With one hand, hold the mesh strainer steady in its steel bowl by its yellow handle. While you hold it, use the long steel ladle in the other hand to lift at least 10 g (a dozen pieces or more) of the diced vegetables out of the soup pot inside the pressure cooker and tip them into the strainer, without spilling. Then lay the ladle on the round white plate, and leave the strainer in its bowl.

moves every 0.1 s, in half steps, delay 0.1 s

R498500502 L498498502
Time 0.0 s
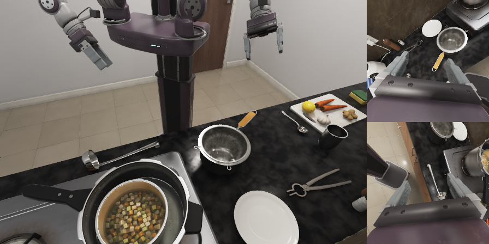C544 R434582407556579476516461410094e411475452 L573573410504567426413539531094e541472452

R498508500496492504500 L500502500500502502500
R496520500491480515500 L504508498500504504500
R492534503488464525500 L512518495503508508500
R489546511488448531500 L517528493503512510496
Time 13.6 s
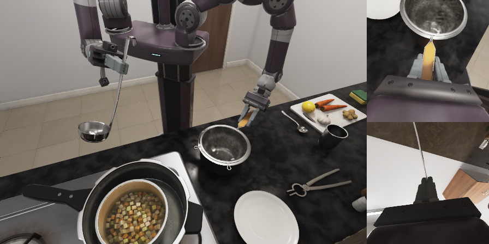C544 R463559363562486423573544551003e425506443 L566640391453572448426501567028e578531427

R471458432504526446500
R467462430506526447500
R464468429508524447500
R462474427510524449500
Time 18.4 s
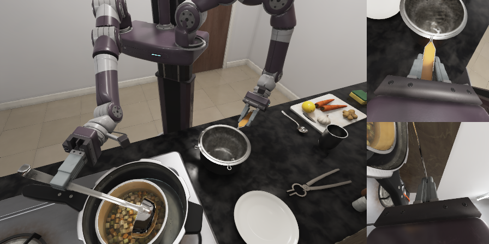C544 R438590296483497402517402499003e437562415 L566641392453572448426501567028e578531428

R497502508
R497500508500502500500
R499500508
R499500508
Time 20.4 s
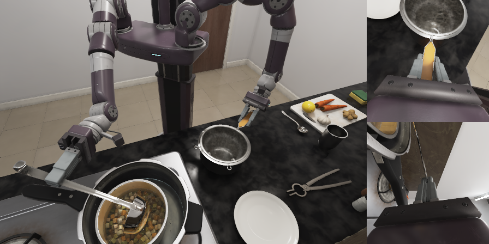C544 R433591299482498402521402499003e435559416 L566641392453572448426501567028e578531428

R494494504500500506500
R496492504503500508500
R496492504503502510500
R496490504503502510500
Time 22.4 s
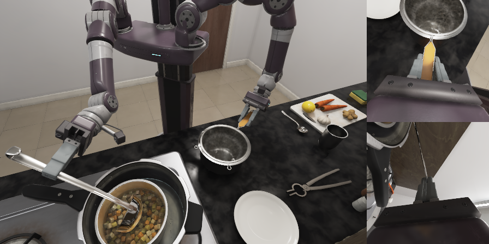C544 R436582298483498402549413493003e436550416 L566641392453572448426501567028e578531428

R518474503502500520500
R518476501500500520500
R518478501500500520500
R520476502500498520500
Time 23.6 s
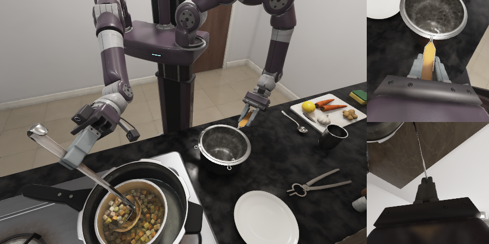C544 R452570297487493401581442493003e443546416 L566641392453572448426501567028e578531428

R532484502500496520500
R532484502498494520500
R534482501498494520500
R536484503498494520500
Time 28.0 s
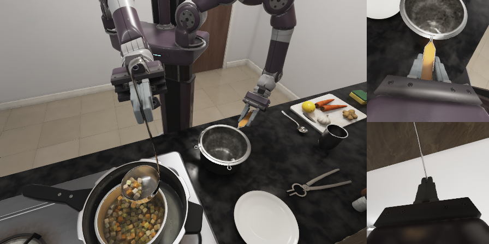C544 R489546304523496403597491523003e451528422 L566641392454572448426501567028e578531428

R554494550504484500500
R554494554502482500500
R559492558502480500500
R561494559504480500500
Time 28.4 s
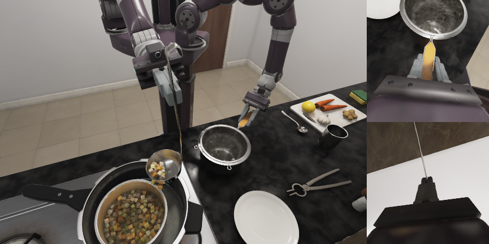C544 R501545315535499406593490535003e454520427 L566641392453572448426501567028e578531428

R561498563504480502500
R561506565502480502500
R561512567500478500500
R557518566500478500500
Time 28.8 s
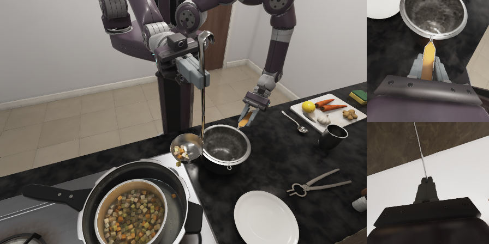C544 R515546328548502412587490548003e456514433 L566641392454572448426501567028e578531428

R555524564502480502500
R553528562500482502500
R551532562500482502500
R551532560500480500500
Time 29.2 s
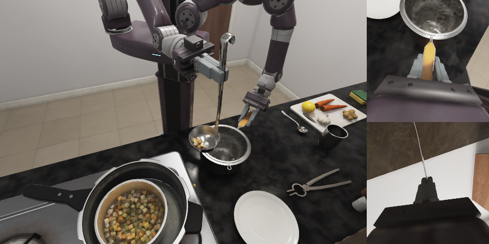C544 R527552341560502420580491559003e459513436 L566641392454572448426501567028e578531428

R547534559502482500500
R545536559502482500500
R544536555502484502500
R544538553502484500500
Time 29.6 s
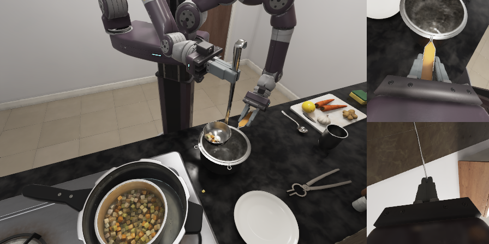C544 R538559353570504429571490569003e463515439 L566641392454572448426501567028e578531428

R540540549502486498500
R533542542506490494500
R522538530511496487500
R497530514512504477500
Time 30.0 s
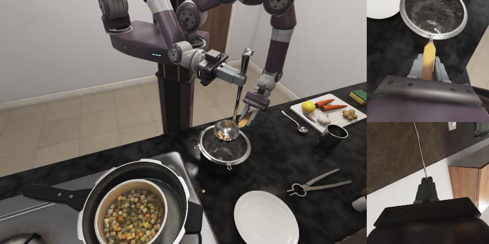C544 R545567362576504435565486575003e468520440 L566641392453572448426501567028e578531428

R470520500512512469500
R453520492515516465500
R447518488517518461500
R445524484517518461500
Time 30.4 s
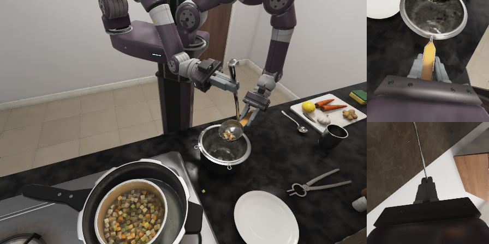C544 R540574362570494429564461566003e469526439 L566641392454572448426501567028e578531428

R444528480519516462500
R444528478519514464500
R444530478521510466500
R446532476521508466500
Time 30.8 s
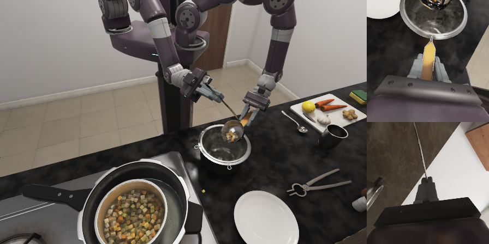C544 R529580358559486420555435552003e468532437 L566641392453572448426501567028e578531428

R448536476522508468500
R452538476522508470500
R454540475524506470500
R456542477524504470500
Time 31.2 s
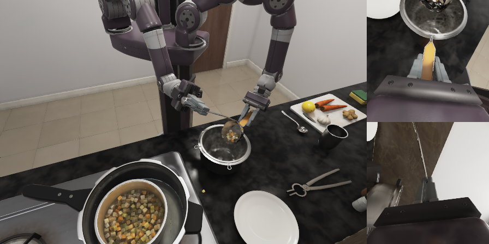C544 R518588352552487415540416537003e466538433 L566641392454572448426501567028e578531428

R456546479524504470500
R460548481524504470500
R464550481524504470500
R469552484524502470500
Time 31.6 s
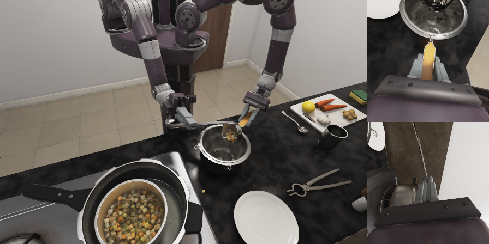C544 R510599347547491412519404520003e463545430 L566641392454572448426501567028e578531428

R471554486524502472500
R475554490524500472500
R479552490524500472500
R483552493522500472500
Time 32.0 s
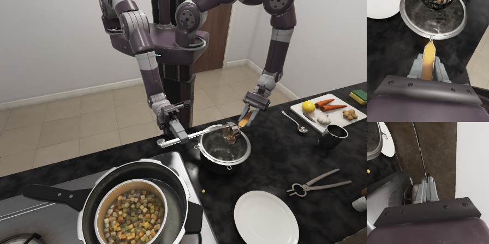C544 R504611343546497411498400502003e460554428 L566641392453572448426501567028e578531428

R486550495520500474500
R490546495518498477500
R492544497518498477500
R494534500515498481500
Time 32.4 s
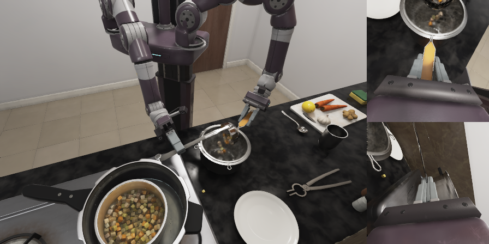C544 R502622341546501411479403488003e458562426 L566641392453572448426501567028e578531428

R496524502511498487500
R498510500
hold
hold
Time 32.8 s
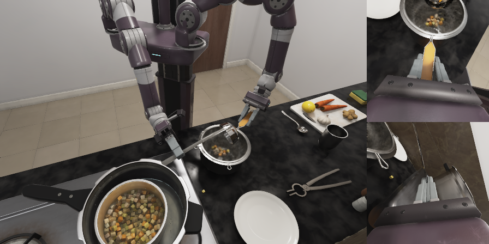C544 R501627341547503412472406481003e457567426 L566641392453572448426501567028e578531428

hold
hold
R498498502502500498500
R500498500
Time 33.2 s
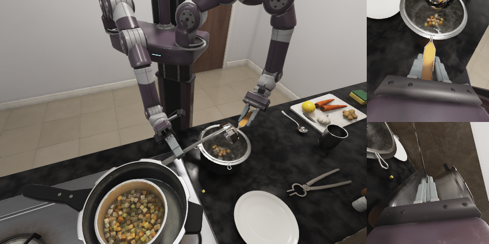C544 R501627341547504412472406481003e457567426 L566641392453572448426501567028e578531428

hold
hold
hold
R498454502
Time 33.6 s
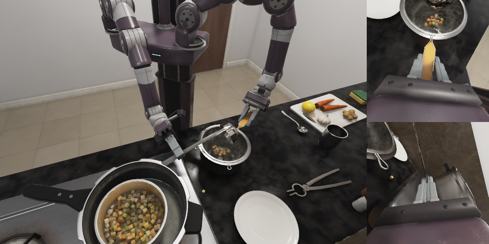C544 R502627341547504412472406481003e457567426 L566641392453572448426501567028e578531428

R498422502
R498470500
R498534500
R498510502
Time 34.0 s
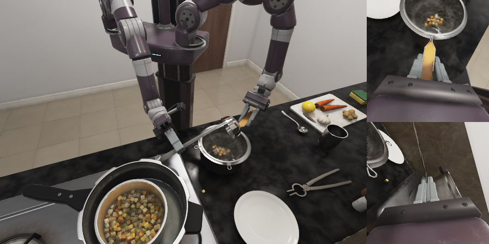C544 R502621341547504412472406480003e457559426 L566641392454572448426501567028e578531428

R498456502
R498486502
R498544502
R498548502
